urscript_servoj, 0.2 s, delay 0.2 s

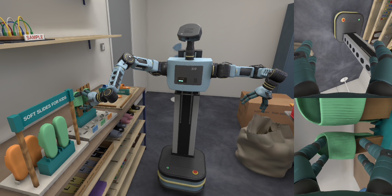R joints -59 137 20 74 -122 88 127, 510 -635 186, -7 -96 -26, 6 25 -97, 62, tips 19 -40 131, 19 39 131, -19 40 131, -19 -40 131. L joints 102 118 -93 123 -68 105 -78, 242 413 138, -13 -37 -92, 6 -93 36, 112, tips 19 66 131, 19 -66 131, -19 -66 131, -19 66 131. Torso joints 655. Base. Camera 1381 16 594, -90 -23 -37, -24 97 -2
servoj([-1.0292, 2.3881, 0.3431, 1.2909, -2.1278, 1.5313, 2.2176]) # right
rq_move(113) # right
set_thumb([0.019, -0.040, 0.131]) # right
set_index([0.019, 0.039, 0.131]) # right
set_middle([-0.019, 0.040, 0.131]) # right
set_ring([-0.019, -0.040, 0.131]) # right
servoj([1.7854, 2.0595, -1.6228, 2.1446, -1.1808, 1.8292, -1.3589]) # left
rq_move(0) # left
set_thumb([0.019, 0.066, 0.131]) # left
set_index([0.019, -0.066, 0.131]) # left
set_middle([-0.019, -0.066, 0.131]) # left
set_ring([-0.019, 0.066, 0.131]) # left
set_torso([0.655])
set_base([0.000, 0.000, 0.0000])

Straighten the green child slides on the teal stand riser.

servoj([-1.0314, 2.3924, 0.3458, 1.2925, -2.1247, 1.5355, 2.2206]) # right
rq_move(104) # right
set_thumb([0.019, -0.042, 0.131]) # right
set_index([0.019, 0.042, 0.131]) # right
set_middle([-0.019, 0.042, 0.131]) # right
set_ring([-0.019, -0.042, 0.131]) # right
set_base([0.000, 0.000, -0.0001])
